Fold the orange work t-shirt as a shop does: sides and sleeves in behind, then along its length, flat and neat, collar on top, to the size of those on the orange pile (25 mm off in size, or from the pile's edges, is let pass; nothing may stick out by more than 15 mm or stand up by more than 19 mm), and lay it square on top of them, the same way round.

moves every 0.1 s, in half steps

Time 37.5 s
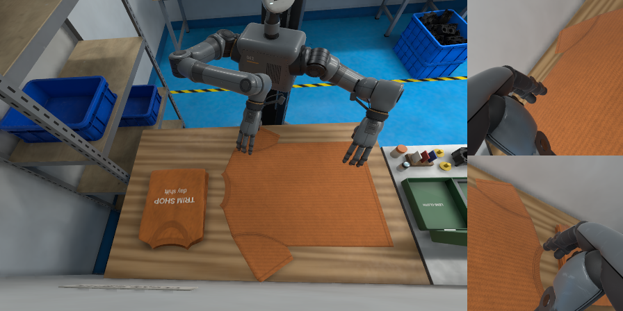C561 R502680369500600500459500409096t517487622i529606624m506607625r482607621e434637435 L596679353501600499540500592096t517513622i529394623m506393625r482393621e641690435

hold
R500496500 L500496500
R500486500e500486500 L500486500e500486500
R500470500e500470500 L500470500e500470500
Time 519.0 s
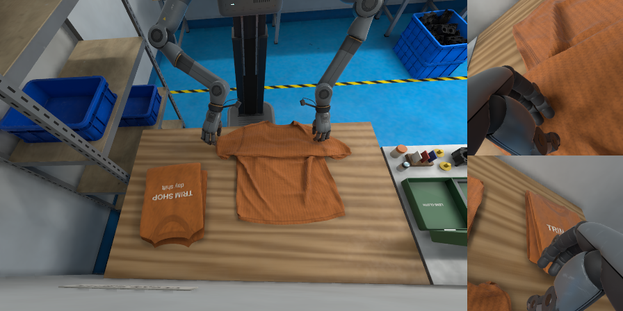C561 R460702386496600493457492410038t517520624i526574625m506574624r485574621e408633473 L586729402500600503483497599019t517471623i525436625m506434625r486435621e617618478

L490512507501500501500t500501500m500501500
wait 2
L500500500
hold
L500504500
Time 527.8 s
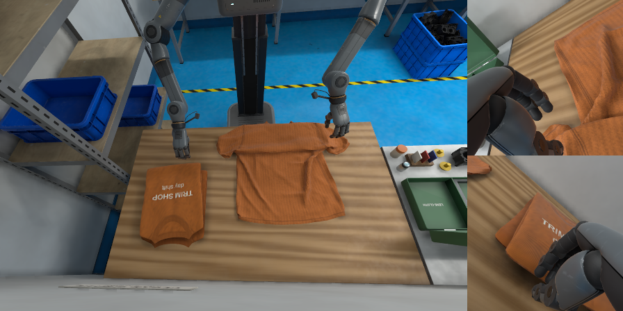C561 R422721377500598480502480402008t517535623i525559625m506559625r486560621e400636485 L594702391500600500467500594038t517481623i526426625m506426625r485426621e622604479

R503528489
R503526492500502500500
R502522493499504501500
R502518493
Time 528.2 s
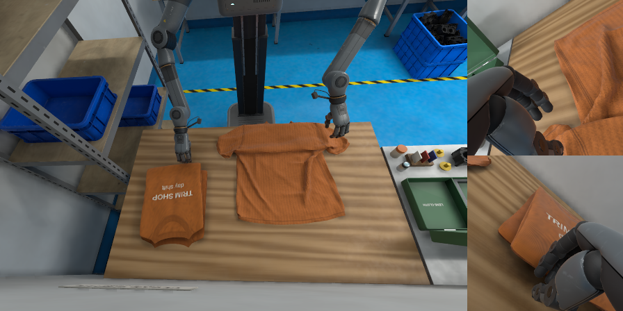C561 R422726374500598480500480402008t517535623i525559625m506559625r486560621e406641484 L594702391500600500467500594038t517481623i526426625m506426625r485426621e622604479

R502512493500502500500
R500508492
R502508490m500502501
R500508489m500503501
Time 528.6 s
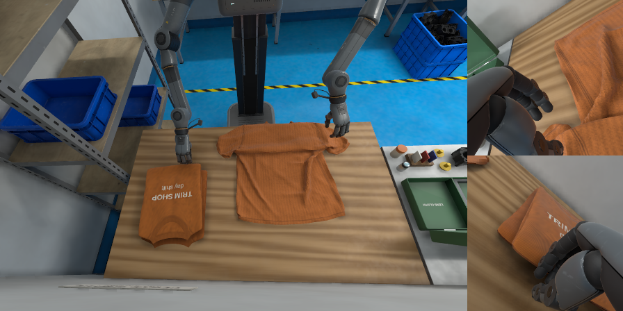C561 R423728373499598479498479402006t517535623i524557624m506556623r486560621e409642483 L594702391499600500467500594038t517481623i526426625m506426625r485426621e622604479

R503508489i500504501m500504502
R505506490m500505502
R506506492m500505502
R506506492m500504502
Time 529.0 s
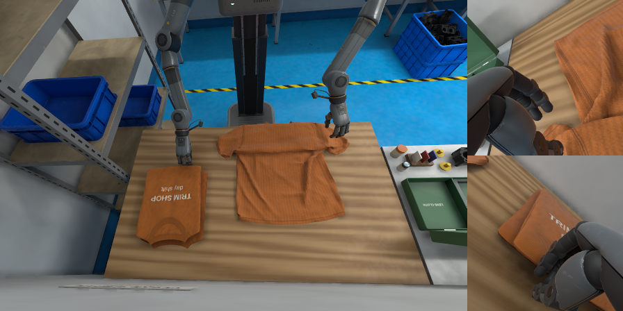C561 R423728371499598479498479402008t517534623i525559625m506558624r486560621e410642481 L594702391499600500467500594038t517481623i526426625m506426625r485426621e622604479

R507506490e506496486
R507506490m500504502e506496486 Le497494494
R506504492i500499500
R506504492
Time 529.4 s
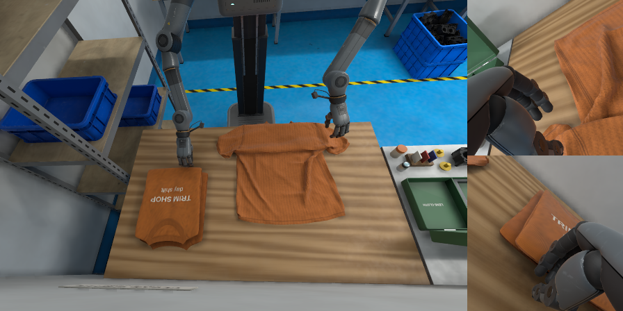C561 R425728370499598479498479402009t517534623i525560625m506560625r486560621e411642479 L594702391499600500467500594038t517481623i526426625m506426625r485426621e622603479

R506504492
R507502493
R509504492
R507504490
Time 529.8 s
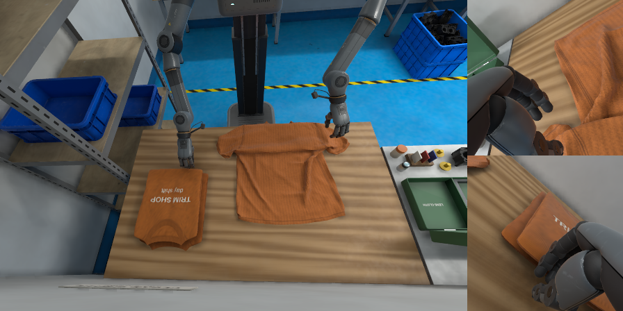C561 R426728368499598479498479402009t517534623i525559625m506560625r486560621e413642477 L594702391499600500467500594038t517481623i526426625m506426625r485426621e622603479

R505502493
hold
Rm500502501
hold
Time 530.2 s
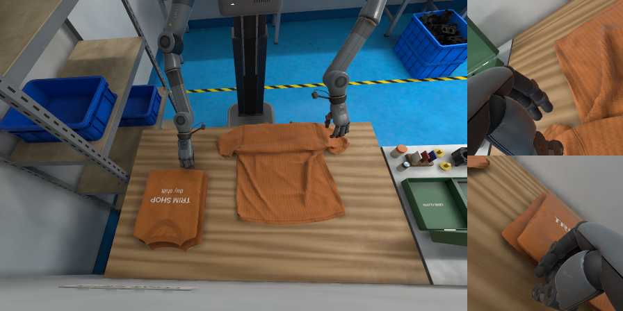C561 R427728367499598479498479402009t517534623i525559625m506560625r486560621e414642477 L594702391499600500467500594038t517481623i526426625m506426625r485426621e622603479

R501502501t500499500i500501500m500502501r500501500 Lt500500501i500501500
R502496517 L503494503501498499500t500500501
R503486536501498499500t500498500m500502500r500501500 L504486507501496499500t500499500
R503472538i500501500m500500499r500501500 L507480513500494500500
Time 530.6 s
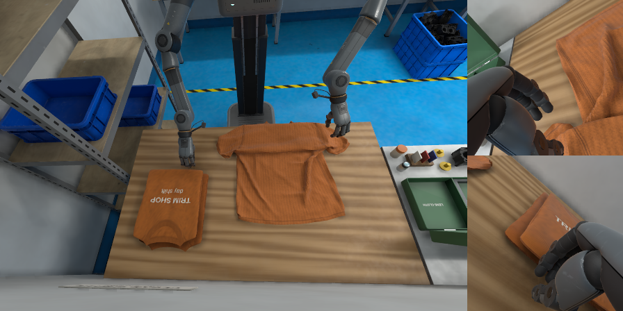C561 R427727371500598480499480402011t516533623i525560625m506562626r486560621e409641480 L594701392500600501466499594037t517481624i526427625m506426625r485426621e623602479

R508462533501502499500i500501500r500501500 L508476514500494500500
R517450525501508499500t500498500i500502500m500501499r500502500 L511474515500494500500
R525442518504512499500m500501500e462456500 L511474515500494500500
R530436515507514499500t500497500i500503500m500502500r500503500e468452489 L512472516500494500500
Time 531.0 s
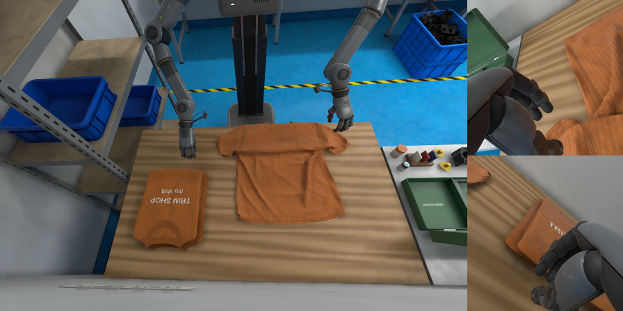C561 R431716377499598481494481402015t516531623i525562625m506562625r486562621e400634483 L596695395500600500461500592037t517480624i526427625m506426625r485426621e625598483

R535428514508518500500t500499500i500502500r500502500 L513470518500494500500
R542428519508518500500t500497500i500503500m500503500r500503500 L513468520500492500500
R546432520508514500500t500499500i500501500m500501500r500501500 L513466520500492500500
R549434521506514500500t500497500i500503500m500503500r500503500 L515466519501492499500
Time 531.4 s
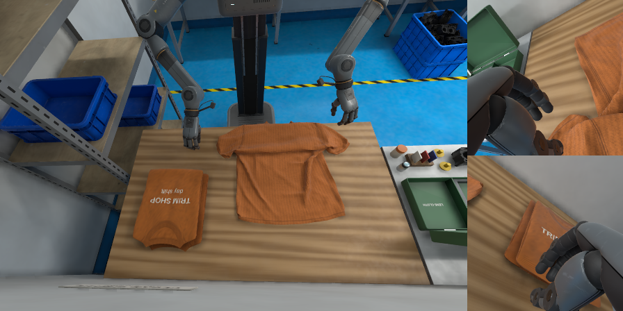C561 R438703380498599486483486403019t516529623i525564625m506565625r486565621e396626481 L599689399500600500457500590037t517480624i526427625m506426625r485426621e627593488

R553436522504514499500t501499500i500501500m500501500r500501500e501484486 L515466519501492499500t500501500
R557440524506512497500t501497500i500503500m500503500r500503500e505486482 L515464522500492500500
R561438522507512499500t500499500i500501500m500501500r500501500e511492476 L515464522500492500500
R567440526506512500500t500497500i500503500m500503500r500503500e518498472 L515464522500492500500
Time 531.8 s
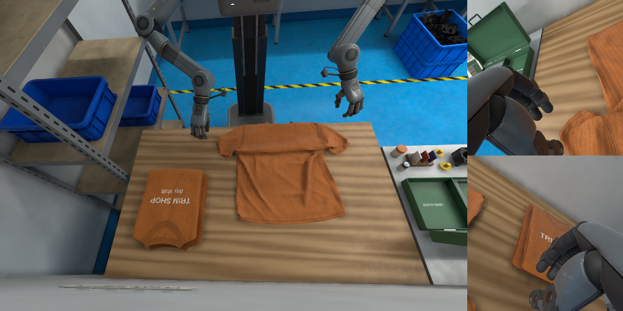C561 R452688386498600491472491405024t517527623i525567625m506567625r486568621e396624478 L602681404500600500451500587037t517480624i526427625m506426625r485426621e629587493

R570442526504512499500t500499500i500501500m500501500r500501500 L515464522500492500500
R572444526504512499500t500496500i500503500m500503500r500503500 L515464522501492501500
R575446526506512497500t500499500i500501500m500501500r500501500 L515464522503492500500
R578448523504510499500t500497500i500503500m500503500r500503500 L515466519501492499500
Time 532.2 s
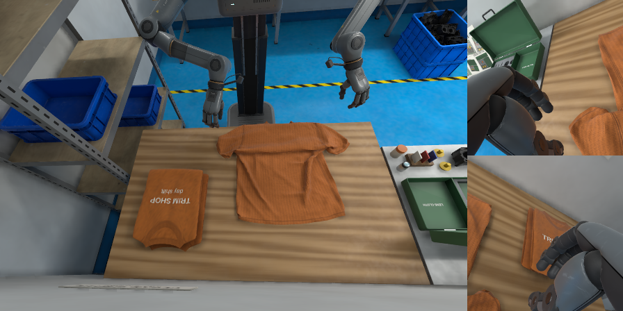C561 R468675392499600494463494407029t517524623i526570625m506570625r485570621e403625471 L605672409500600501445499584037t517481624i526427625m506426625r485426621e630581499

R580454525506508500500t500499500i500501500m500501500r500501500e550506457 L513466518500492500500
R580456525504508499500t500497500i500503500m500503500r500502500e556504457 L515468519500492500500
R578460523504508499500t500499500i500501500m500501500e560506462 L512468519500492500500
R578464523504508499500t500498500i500502500m500502500r500502500e564506463 L512470519500492500500
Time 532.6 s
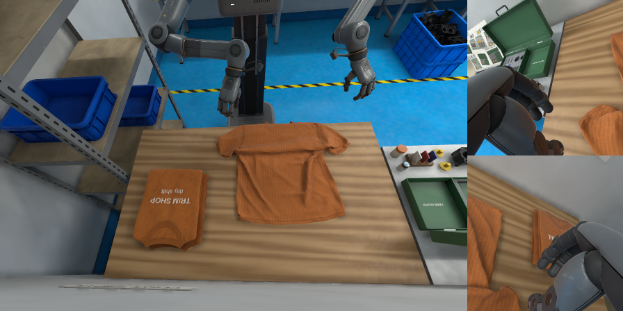C561 R485666398499600498457498410034t517522623i526572625m506572625r485572621e415627462 L608665413500600500440500580037t517481624i526427625m506426625r485426621e631576505

R574468522501508499500e565504467 L512472516500494500500
R571474522501506499500t500498500r500502500e564504472 L511474515500494500500
R569476519501504499500i500501500r500501500e562502476 L509476513501494499500
R560480515501504499500m500501500e557500480 L508480514501496499500
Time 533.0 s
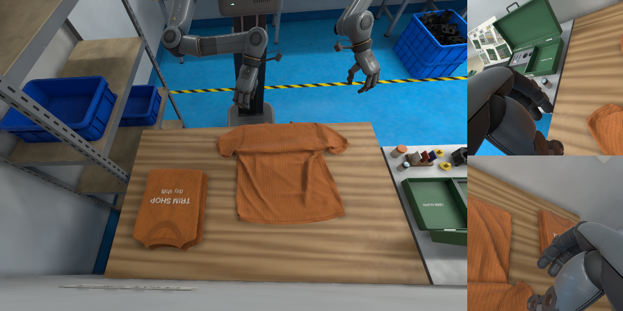C561 R501660403500600499452499412036t517520623i526573625m506573625r485574621e429628456 L611660417500600500436500577037t517481624i526427625m506426625r485426621e630573510

R555482515t500499500 L507480510500496500500
R534490510 L504488507
R513496505500500500500
R500500500
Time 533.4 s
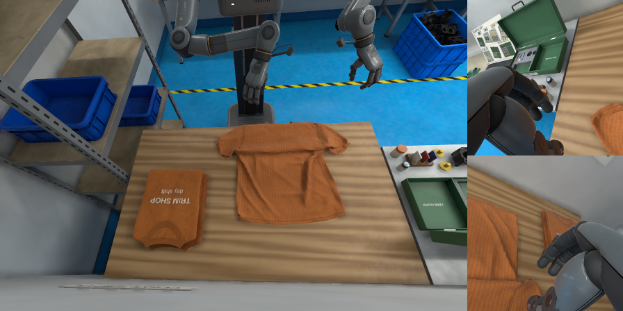C561 R509657405500600500451500413038t517520623i526574625m506574625r485574621e436628454 L612657418500600500435500576037t517481624i526427625m506426625r485426621e630571513

hold
hold
hold
B501500500
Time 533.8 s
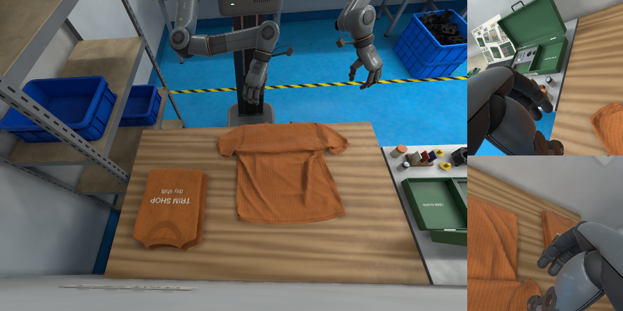C561 R509657405500600500451500413038t517520623i526574625m506574625r485574621e436628454 L612657418500600500435500576037t517481624i526427625m506426625r485426621e630571512

B507500499
B517500497
B528500495
B537500493
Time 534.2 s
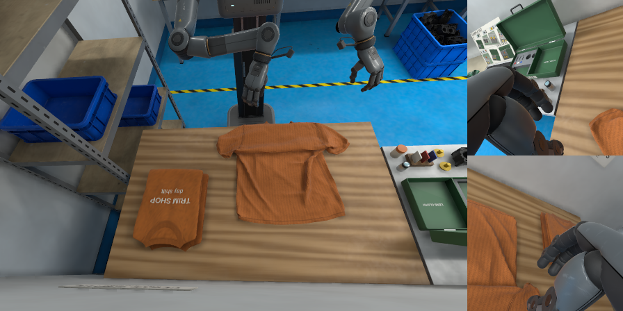C561 R508656399500600499451499413038t517520623i526574625m506574625r485574621e435628447 L611656412500600500435500576037t517481624i526427625m506426625r485426621e630571505

B545500491
B552499490
B557499490
B561499491
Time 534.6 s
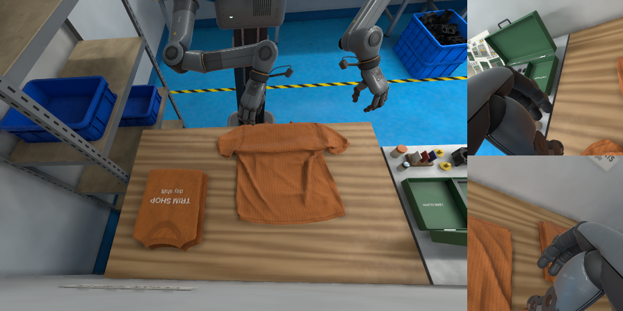C561 R504657376500600500448500415038t517520623i526574625m506574625r485574621e432628428 L607657386500600500438500578037t517481624i526427625m506426625r485426621e628571479

B565500491
B565499490
B565499488
B563499489
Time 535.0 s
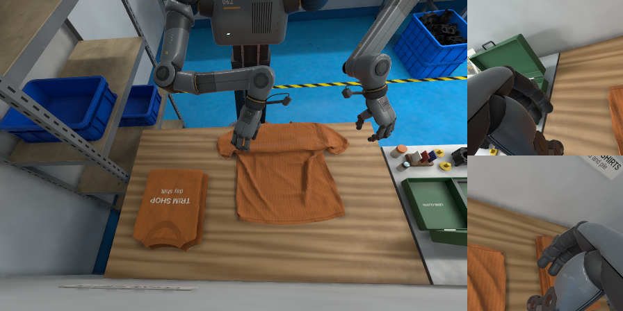C561 R498657347500600500445500416038t517520623i526574625m506574625r485574621e428628401 L601657353500600500441500580037t517481624i526427625m506426625r485426621e626571446

B560500492
B555500492
B548500491
B540499491
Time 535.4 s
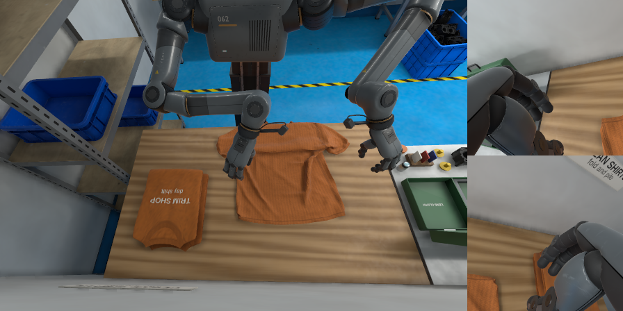C561 R492657322500600500443500418038t517520623i526574625m506574625r485574621e424628379 L596657326500600501443500582037t517481624i526427625m506426625r485426621e623571419

B532500494
B523500498
B513500500
hold
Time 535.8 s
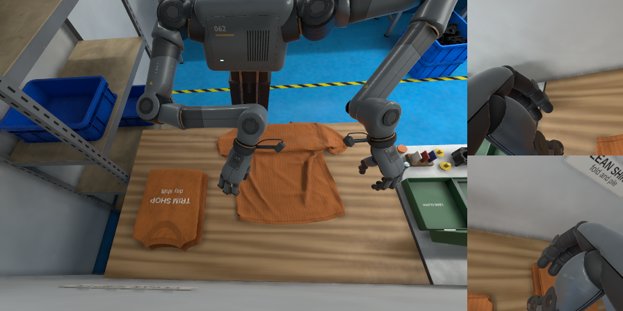C561 R489658312500600500442500418038t517520623i526574625m506574625r485574621e422628369 L593657314500600501444500583037t517481624i526427625m506426625r485426621e621571407

hold
hold
hold
hold
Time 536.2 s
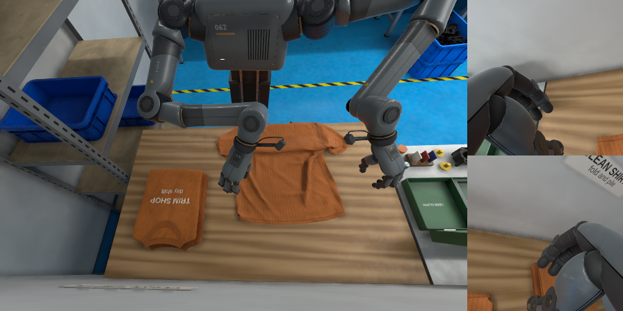C561 R490657313500600499442500418038t517520623i526574625m506574625r485574621e422628369 L593657315500600500443500583037t517481624i526427625m506426625r485426621e621571407

hold
hold
hold
hold
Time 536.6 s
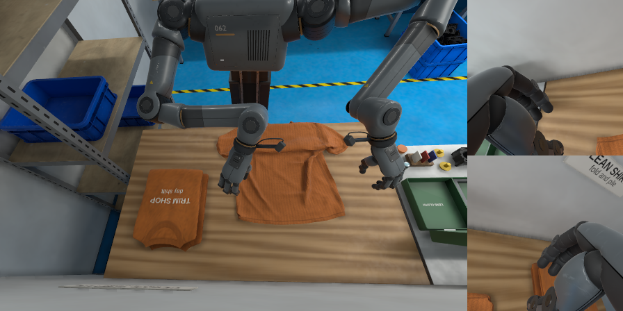C561 R490657313500600500442500418038t517520623i526574625m506574625r485574621e422628369 L593657315500600500444500583037t517481624i526427625m506426625r485426621e621571407

R500504500 L500504500
R499514499e500514500 L499514499e500514500
R500526500e500526500 L500524500e499526501
R500534500e500536500 L500534500e500536503
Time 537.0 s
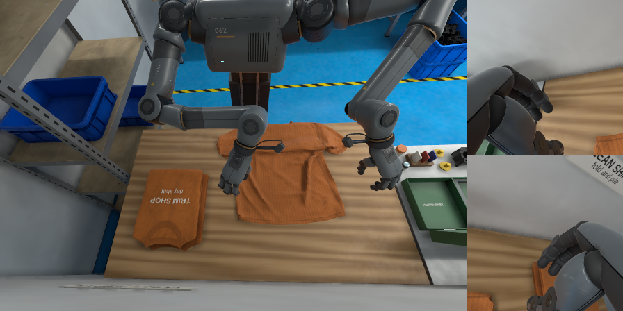C561 R490660313500600500442500418038t517520623i526574625m506574625r485574621e422631369 L593660315500600500444500583037t517481624i526427625m506426625r485426621e621574407

R500540500e500542500 L500542500e500542500
R500550500e500546503 L500550500e500546497
R500550500e500544503 L500548500e500544497
R500546500e499542501 L500546500e500542497
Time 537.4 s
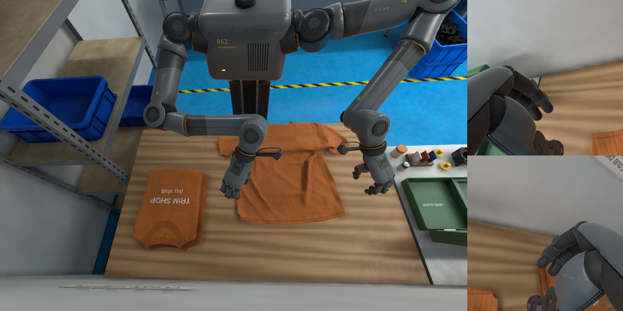C561 R490671313500600500442500418038t517520623i526574625m506574625r485574621e422640370 L593670315500600500444500583037t517481624i526427625m506426625r485426621e621584406

R500538500e500540500 L500540500e500540500
R499538501e500540500 L499538501e500540500
R501540501e500540500 L499540501e500540500
R500540500e500540500 L500538500e500540500
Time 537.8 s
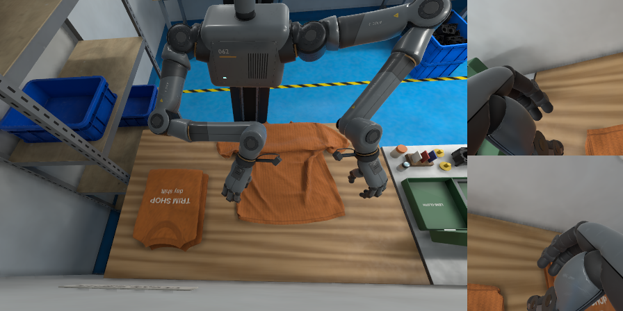C561 R490680313500600500442500418038t517520623i526574625m506574625r485574621e422649370 L593680315500600500444500583037t517481624i526427625m506426625r485426621e621593406

R500538500e500540500 L500538500e500540500
R500540500e500540500 L500542500e500540500
R500538500e500538500 L500538500e500540500
R500538500e500538500 L500538500e500540500
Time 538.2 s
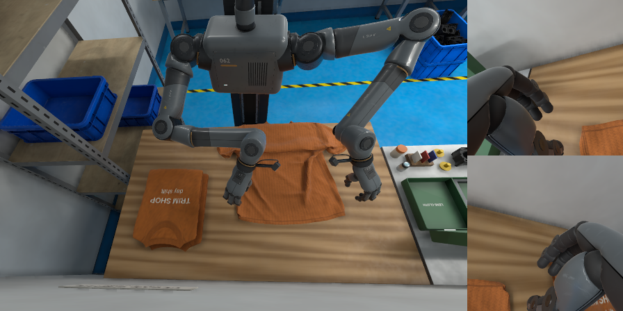C561 R490689313500600500442500418038t517520623i526574625m506574625r485574621e422658370 L593688315500600500444500583037t517481624i526427625m506426625r485426621e621601406

R499538501e500540500 L499540501e500540500
R499540501e500540500 L499538501e500540500
R500540500e500540500 L500538500e500538500
R500538500e500538500 L500538500e500538500
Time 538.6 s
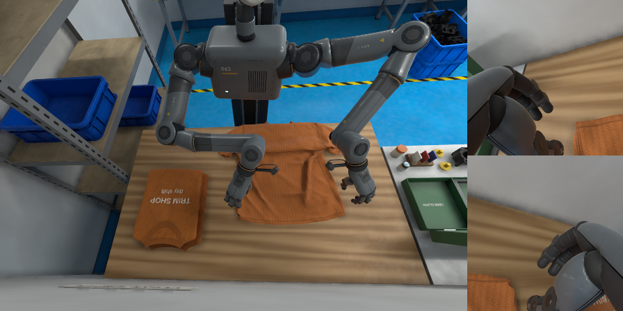C561 R490696313500600500442500418038t517520623i526574625m506574625r485574621e422667370 L593696315500600500444500583037t517481624i526427625m506426625r485426621e621610406

R500536500e500538500 L500538500e500538500
R500536500e500538500 L500536500e500538500
R500534500e500536497 L500532500e500536503
R500526500e500534497 L500524500e500534506
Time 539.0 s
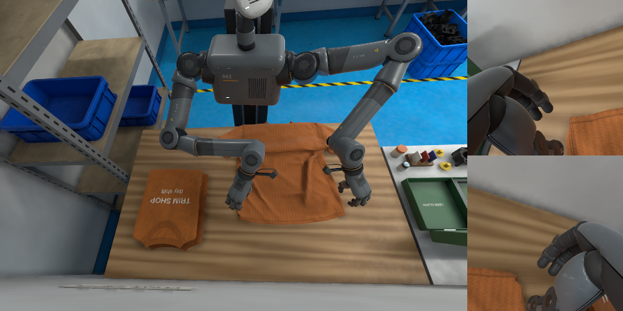C561 R490706313500600500442500418038t517520623i526574625m506574625r485574621e422675370 L593705315500600500444500583037t517481624i526427625m506426625r485426621e621618406

R500514500e500522497 L499514501e500522506
hold
L500500500
hold
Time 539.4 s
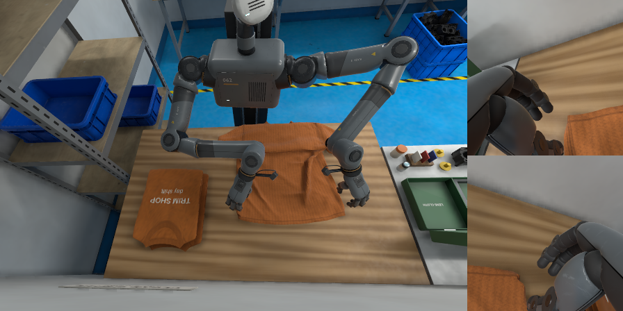C561 R490707312500600500442500418038t517520623i526574625m506574625r485574621e422678369 L593707315500600500444500583037t517481624i526427625m506426625r485426621e621621407

hold
hold
R495504491501502499500 L505504490501498501500t500499500
R491508484503506500500 L508508482501494501500
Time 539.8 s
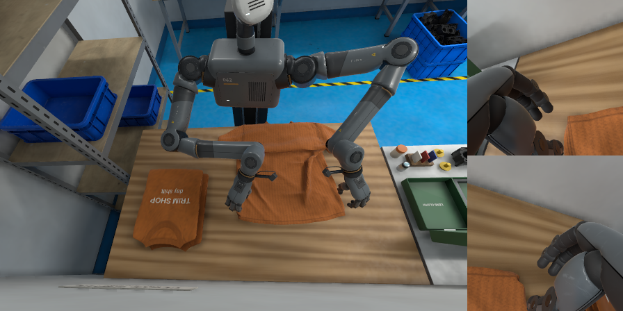C561 R489708311501600500441501419038t517520623i526574625m506574625r485574621e422678369 L594707314499600501442499582037t517480624i526427625m506426625r485426621e621622406

R488514475503508500500 L510512475501492501500
R488516473501508499500 L511516471501492501500t500501500
R487520474503508497500 L511520471503494500500t500501500
R487524474503508497500 L513524472503494500500
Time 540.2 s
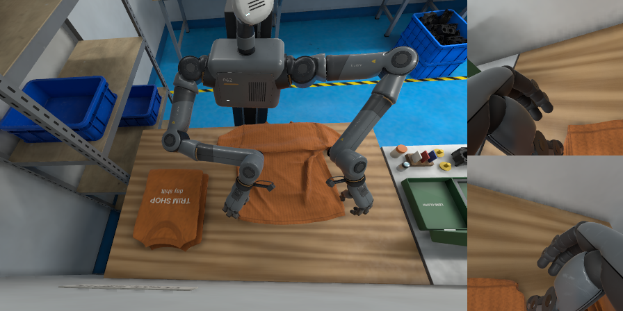C561 R487711306501600502437503423038t517520623i526574625m506574625r485574621e423678369 L596711308499600502439497579037t517480624i526427625m506426625r485426621e621625400

R488526475501506499500 L511526474501492501500
R490530480501506499500 L509530478503492503500
R494532484500506497500 L508532482
R493532487500504497500 L506534486500496500500e495512477
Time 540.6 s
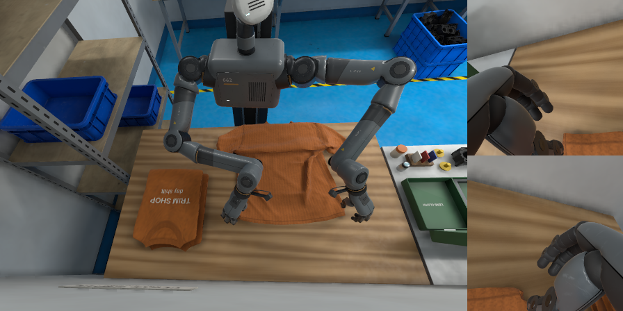C561 R485717302503600504433505426038t517520623i526574625m506574625r485574621e425679369 L598717303497600504435495576038t517481624i526427625m506426625r485426621e620630394

R496532493 L503534492
R497534497 L499532496
R499534499 L500536500
R500534500 L501534501
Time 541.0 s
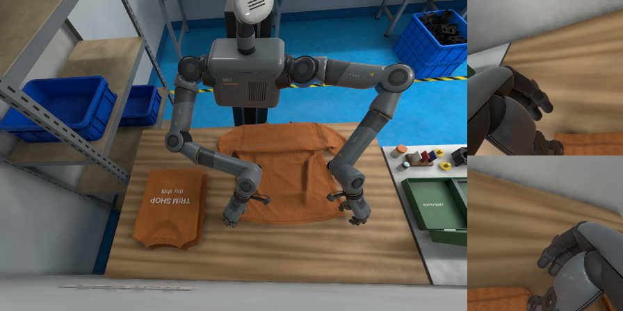C561 R484725300504600504433505426038t517520623i526574625m506574625r485574621e425681371 L599725302497600504434495575038t517481624i526427625m506426625r485426621e620633391

R501532501 L500532503
R500526503e500502500 L499526501
R499514501 L499514499
L500506500
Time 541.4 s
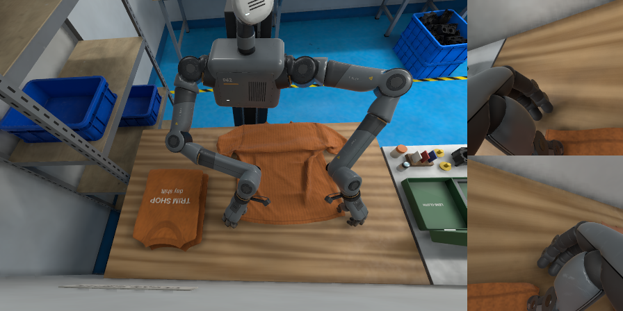C561 R484730301504600504433505426038t517520623i526574625m506574625r485574621e425682371 L599730302497600504434495575038t517481624i526427625m506426625r485426621e619636389

R500500500
hold
hold
R500502500500502500500 L500502503501500501500
R500506500501502501500 L500504503
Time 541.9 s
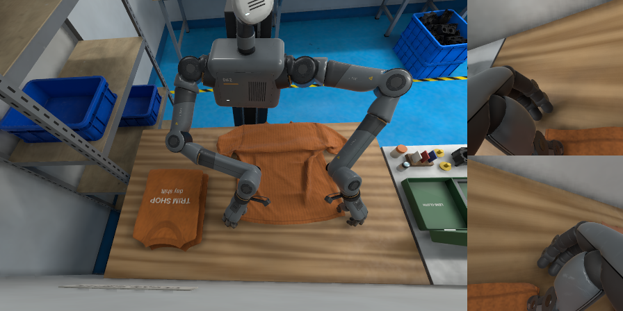C561 R484730301504600504432505427038t517520623i526574625m506574625r485574621e425682371 L599731302496600504434495575038t517481624i526427625m506426625r485426621e619636389

R500508500 L500504500
R501506499 L500506500
R500506500 L500506500
R500504500 L500504500
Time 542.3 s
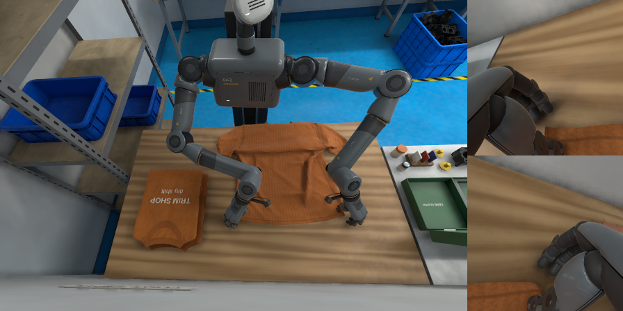C561 R484732300503600504432505427038t517520623i526574625m506574625r485574621e426682371 L599732302496600504434494575037t517481624i526427625m506426625r485426621e619636389

Li500499500
hold
R500500500
L500502500
hold
R500504500499500499500 L500504500
R500506500
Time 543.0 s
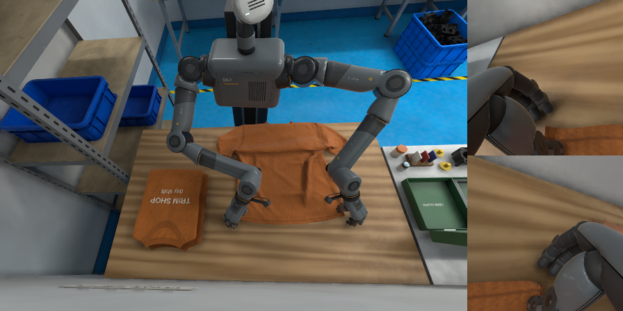C561 R484733300504600504432505427038t517520623i526574625m506574625r485574621e426683371 L599732302496600504434495575037t517481624i526427625m506426625r485426621e619636389

R499506501 L499504501i500498500
R500506500
R500508500 L500506500
hold
hold
